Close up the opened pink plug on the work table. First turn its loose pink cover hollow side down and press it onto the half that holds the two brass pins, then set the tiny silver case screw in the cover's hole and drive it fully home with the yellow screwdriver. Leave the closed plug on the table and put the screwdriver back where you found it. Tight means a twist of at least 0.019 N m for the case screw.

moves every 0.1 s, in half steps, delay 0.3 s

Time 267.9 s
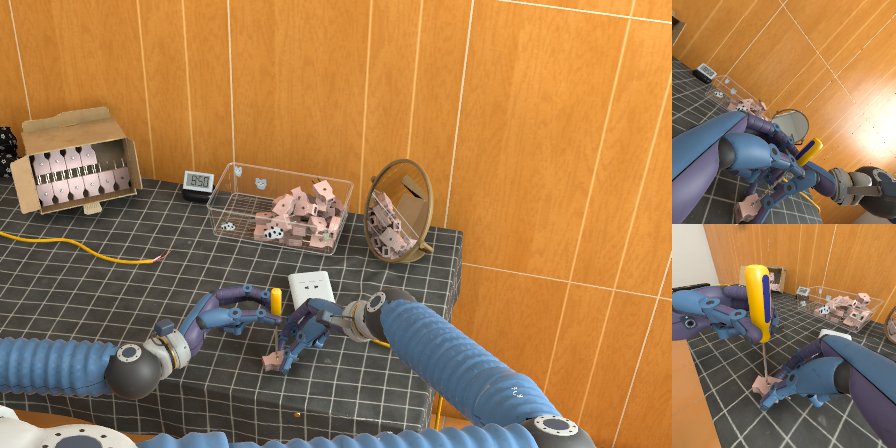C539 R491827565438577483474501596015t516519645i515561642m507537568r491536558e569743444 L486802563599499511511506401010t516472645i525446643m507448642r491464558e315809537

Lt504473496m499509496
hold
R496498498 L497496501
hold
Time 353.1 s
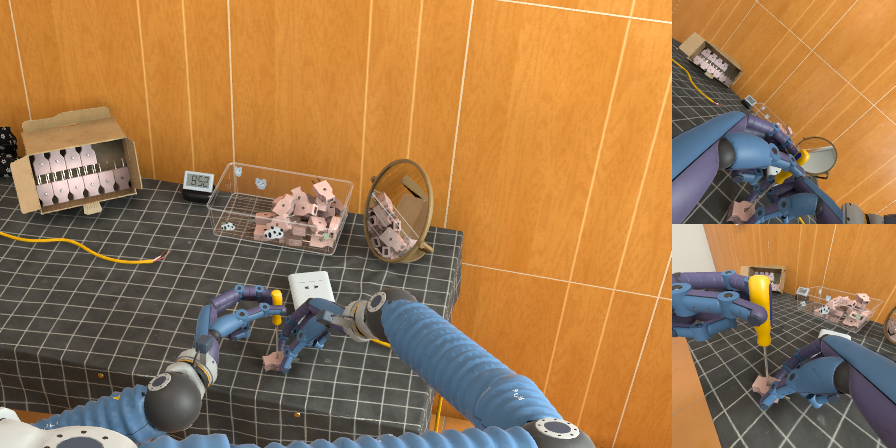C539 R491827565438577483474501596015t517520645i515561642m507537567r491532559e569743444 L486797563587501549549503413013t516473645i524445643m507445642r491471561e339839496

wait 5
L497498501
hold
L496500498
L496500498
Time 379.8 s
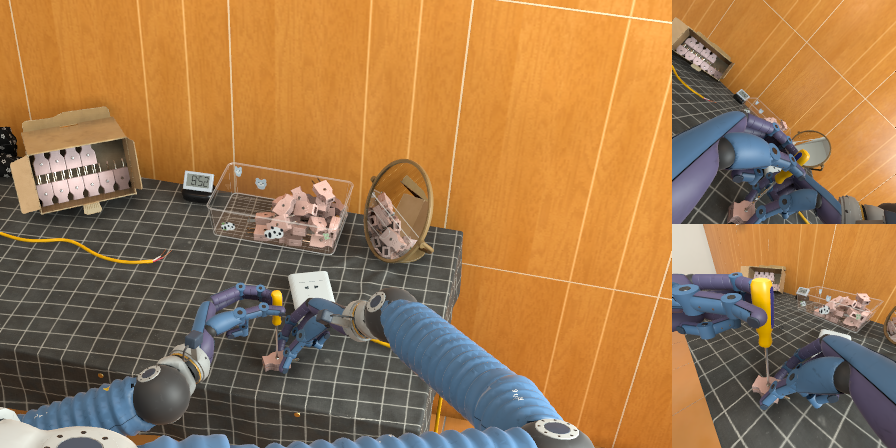C539 R491827565438577483474501596015t517520645i515561642m507537567r491532559e569744444 L486797563593501537537503407013t517473645i524445642m507445643r491471561e334838500

L497500507499540502500e450458559
L497500507500540500500e459462549
L497500507500538500500e462454557
L497500507499536502500e463442569
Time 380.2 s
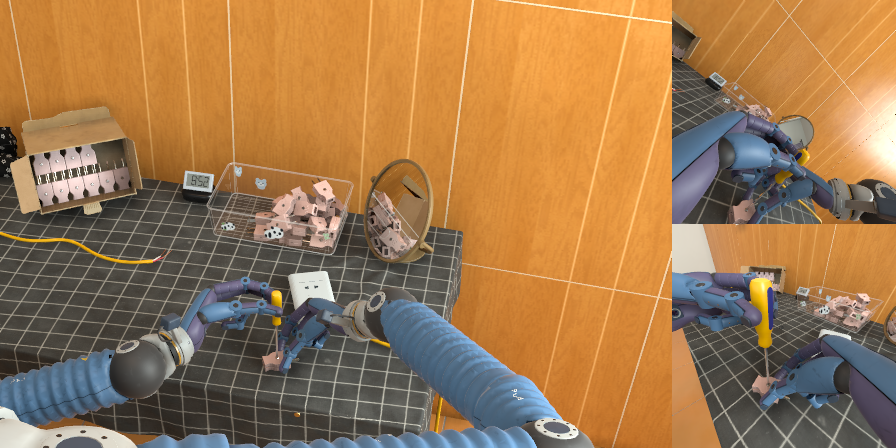C539 R491827565438577483474501596015t517520645i515561642m507537567r491532559e569744444 L486797563599501510510503401013t517473645i524445642m507445643r491471561e321830513

L498500508499536502500e470440568
L498500508500536500500e478438565
L498500508500534500500e481430568
L499500506499534502500e488418574
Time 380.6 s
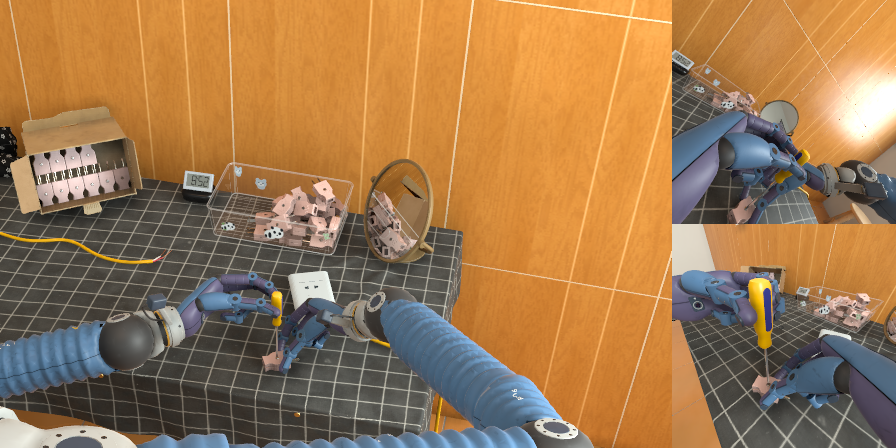C539 R491827565438577483474501596015t517520645i515561642m507537567r491532559e569744444 L486797563599501484484503401013t517473645i524445642m507445643r491471561e313821525

L498500508499534502500
L500500509499534502500
L501500507499534502500
L500500509501534503500
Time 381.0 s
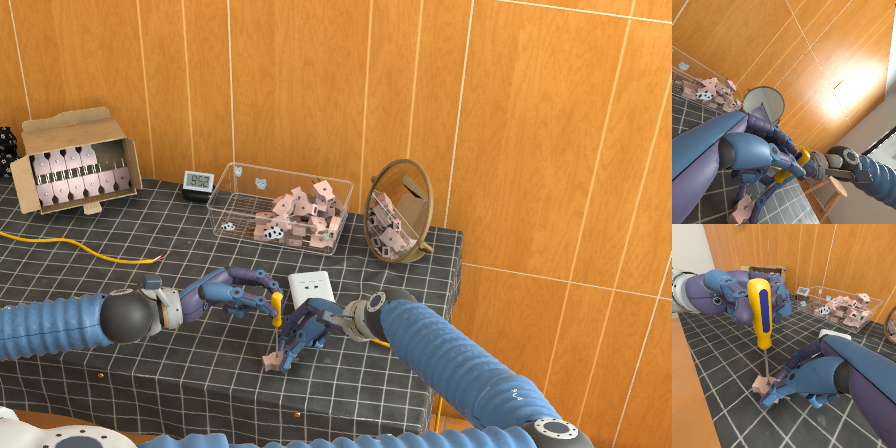C539 R491827565438577483474501596015t517520645i515561642m507537567r491532559e569744444 L486797564592501461461504408013t516473645i524445642m507445643r491471561e309808538

L500500509502534501500
L501500507500534500500
L502500505499536502500
L504500506501536503500e553442534
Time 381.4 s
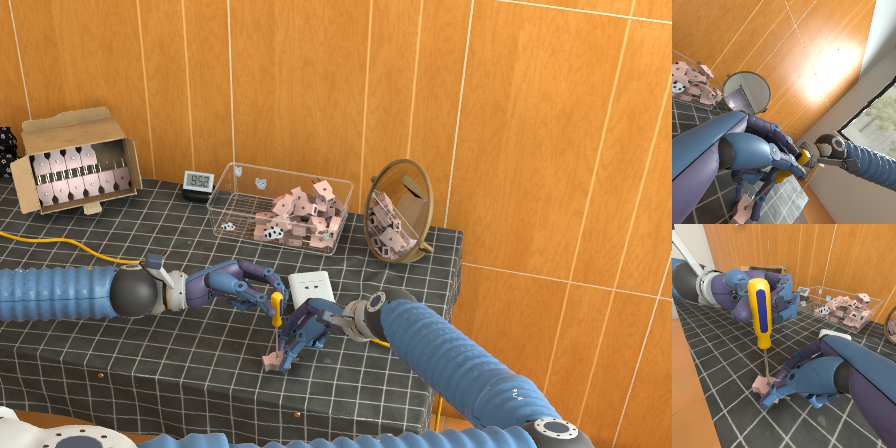C539 R491827565438577483474501596015t517520645i515561642m507537567r491532559e569744444 L486797564580501440440504420013t516473645i524445642m507445643r491471561e310791551

L504500506501536503500
L505500504499536502500
L505500504501538503500
L505500503502538501500
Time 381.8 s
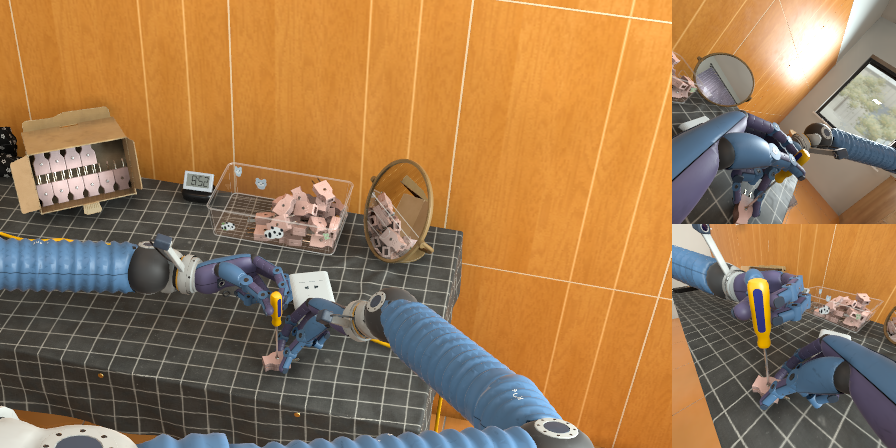C539 R491827565438577483474501596015t517520645i515561642m507537567r491532559e569744444 L486797565563501422422504437013t517473645i524445642m507445643r491471561e318778559

L504498502502524501500
L500500500499510502500
hold
hold
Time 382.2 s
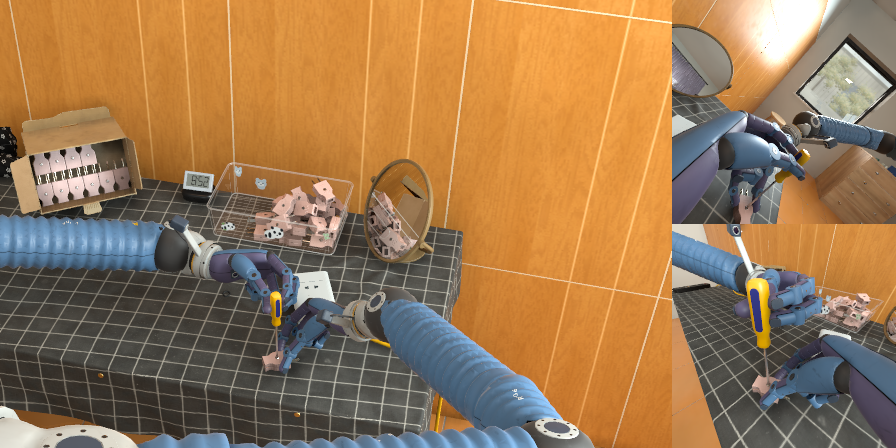C539 R491827565438577483474501596015t517520645i515561642m507537567r491532559e569744444 L487797565541502409409504459013t517473645i524445642m507445643r491471561e331769562

hold
hold
L496494498
L496490498
L498486499
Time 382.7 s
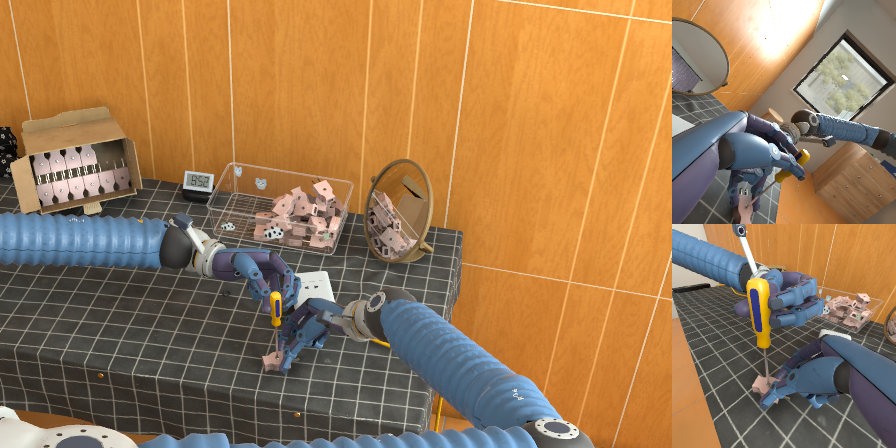C539 R491827565438577483474501596015t517520645i515561642m507537567r491532559e570744444 L487797565539501408408503461013t516473645i524445642m507445643r491471561e334768563

L498486499500496500500
L493490497500476500500
L486494491501454498500
L484496488501434498500
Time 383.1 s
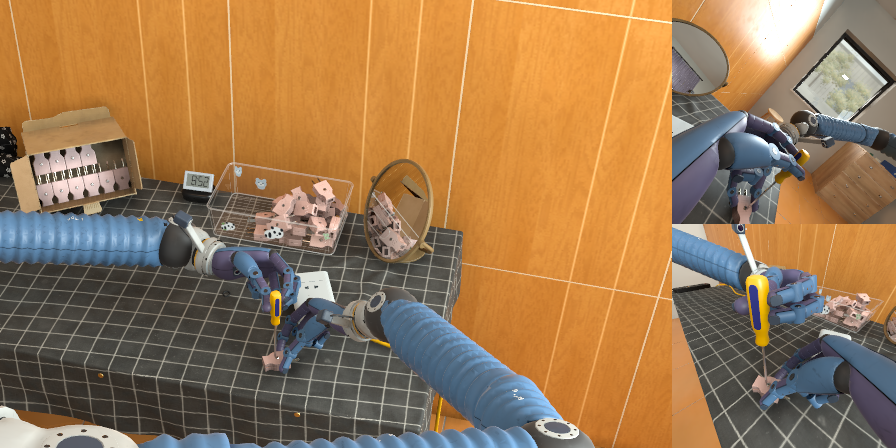C539 R491827565438577483474501596015t517520645i515561642m507537567r491532559e570744444 L487796565539502408408503461013t516473645i524445642m507445643r491471561e333767563

L485496484501426498500
L485498484498430499500
L490498484498438499500
L492500485498440499500e494650391
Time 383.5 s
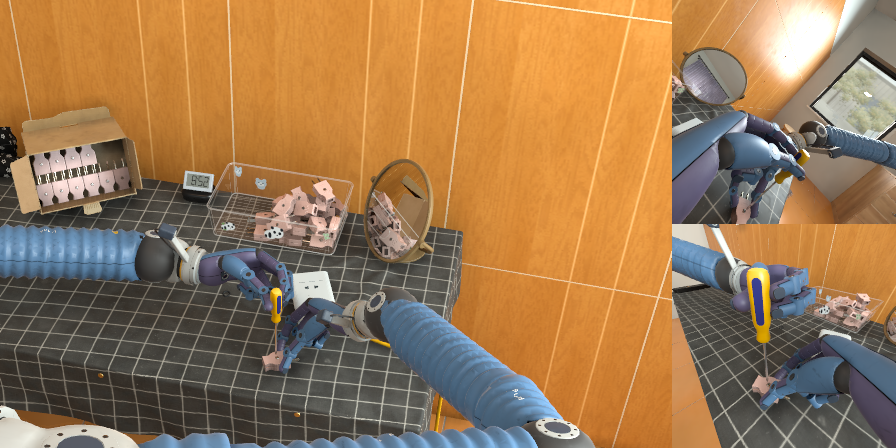C539 R491826565438577483474501596015t517520645i515561642m507537567r491532559e570743444 L486795565564502423423504436013t516473645i524445642m507445643r491471561e318775560

R499498497 L495500482500434500500e518646382
L495496482501428498500e540632382
L499494479500420496500e574630367
R498498499 L500494480500414496500e610628346
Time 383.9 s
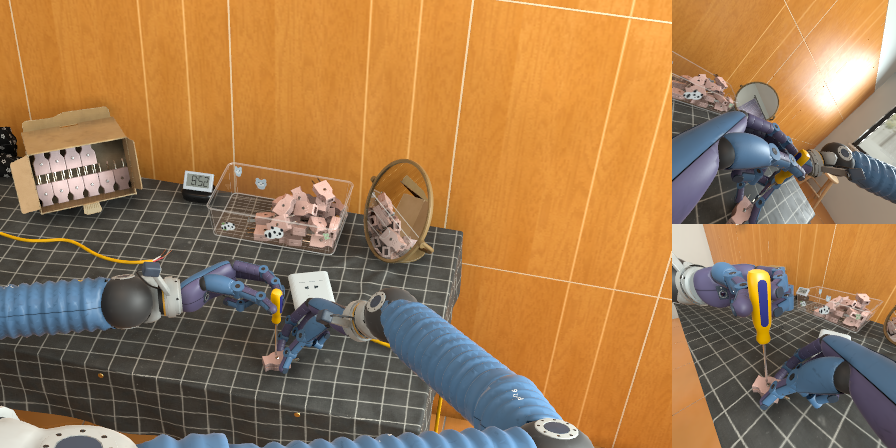C539 R491827565438577483474500596015t517520645i515561642m507537567r491532559e570744444 L486796564592502460460503408013t516473645i524445642m507445643r491471561e308802543

L501496478500418496500e627608347
L504496482499428497500e627574372
L503498488499448497500e595540414
Le551516458
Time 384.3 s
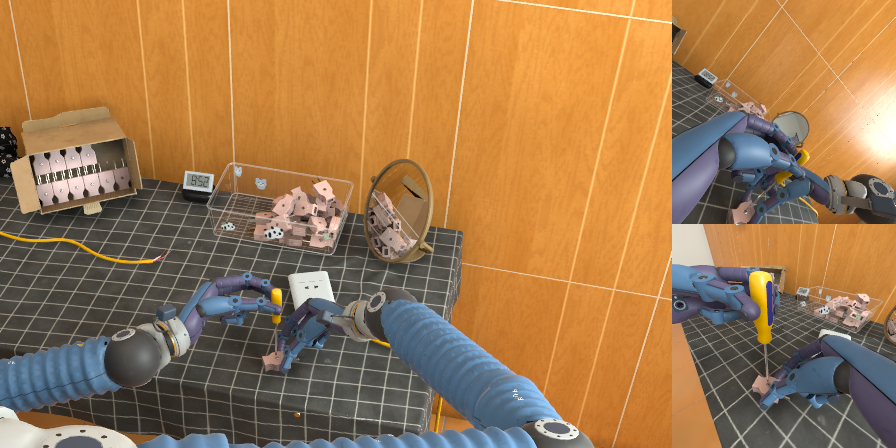C539 R491827565438577483474500596015t517520645i515561642m507537567r491532559e570744444 L486796563599502514514504401013t516473645i524445642m507445643r491471561e320828517

R496496500 L498500499501492498500
L498502499
hold
R498498499
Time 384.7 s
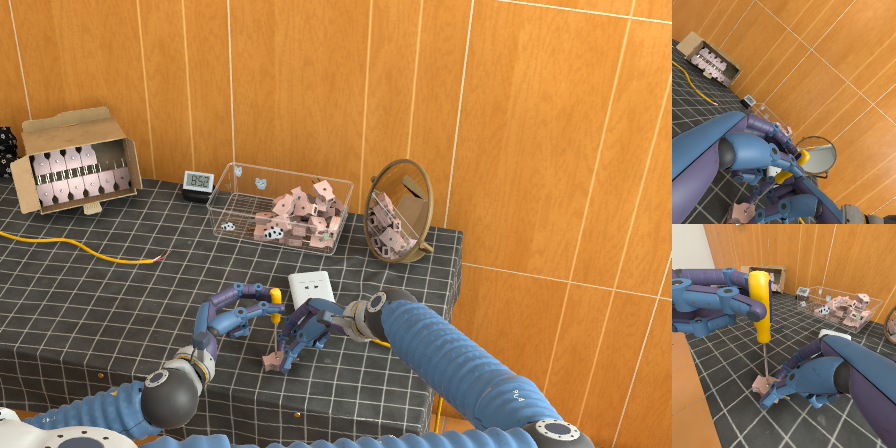C539 R491827565438577483474500596015t517520645i515561642m507537567r491532559e569744444 L486796563588501548548503412013t516473645i524445642m507445643r491471561e338838498

hold
L498496499
hold
hold
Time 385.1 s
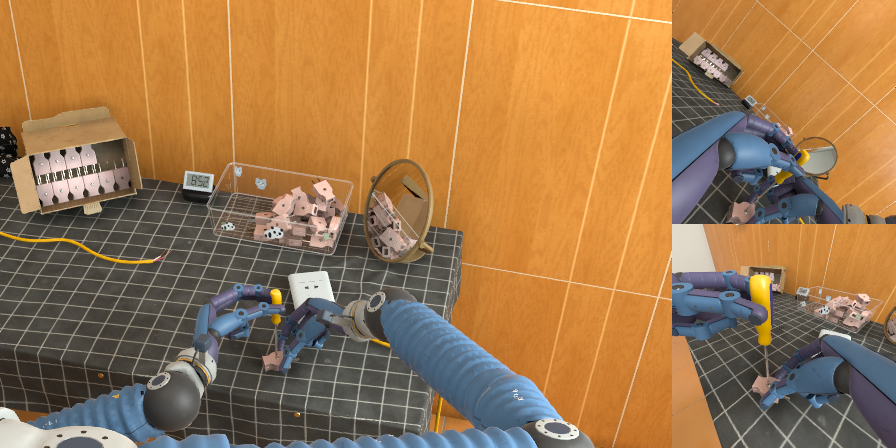C539 R491826565438577483474500596015t517520645i515561642m507537567r491532559e569744444 L486796563587501549549503413013t516473645i524445642m507445643r491471561e338839498

L501496498
L502496496
hold
hold
hold
